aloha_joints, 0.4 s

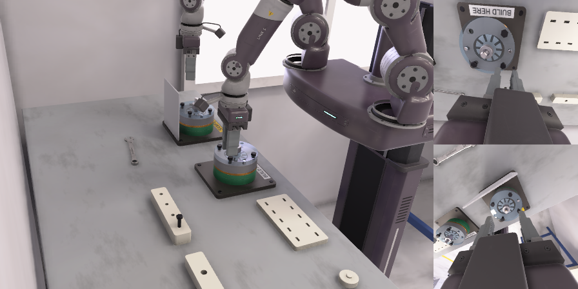R joints 33 17 19 111 0 33 -14, 348 -379 1053, 0 0 -100, -33 -94 0, 56. L joints -35 25 34 93 0 28 -153, 371 -29 973, 0 0 -100, 13 99 0, 24. Torso joints 801. Base. Camera 844 872 1527, -38 -79 -47, -91 41 6
[-0.610, 0.433, 0.602, 1.619, -0.002, 0.486, -2.663, 0.25, 0.583, 0.293, 0.325, 1.945, -0.002, 0.575, -0.242, 0.60, 0.801, 0.000, 0.000, 0.000]

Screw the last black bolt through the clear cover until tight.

[-0.463, 0.483, 0.559, 1.545, 0.012, 0.550, -2.100, 0.25, 0.583, 0.294, 0.325, 1.945, -0.002, 0.575, -0.242, 0.60, 0.801, 0.000, 0.000, 0.000]
